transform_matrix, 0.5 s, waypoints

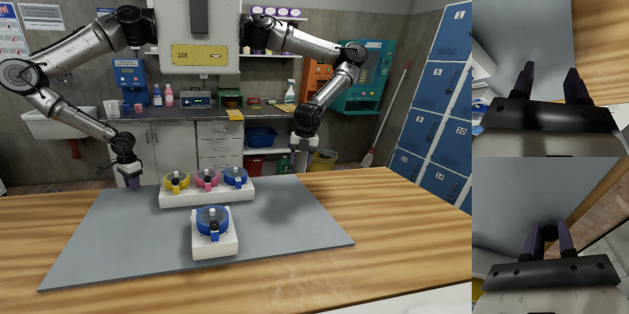R 193 -292 33, 0 1 -100, -74 -67 0, 25. L 315 349 150, 0 0 -100, 42 91 0, 50. Base. Camera 1000 -37 504, -89 18 -42, 19 98 2
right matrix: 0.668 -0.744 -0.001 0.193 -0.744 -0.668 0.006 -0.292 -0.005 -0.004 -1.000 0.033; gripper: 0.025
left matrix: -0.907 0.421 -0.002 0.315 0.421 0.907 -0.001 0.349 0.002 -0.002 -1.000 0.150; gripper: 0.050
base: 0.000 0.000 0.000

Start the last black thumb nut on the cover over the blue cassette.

right matrix: 0.720 -0.694 0.000 0.215 -0.694 -0.720 0.006 -0.231 -0.004 -0.004 -1.000 0.113; gripper: 0.001
left matrix: -0.907 0.421 -0.002 0.315 0.421 0.907 -0.001 0.348 0.002 -0.002 -1.000 0.150
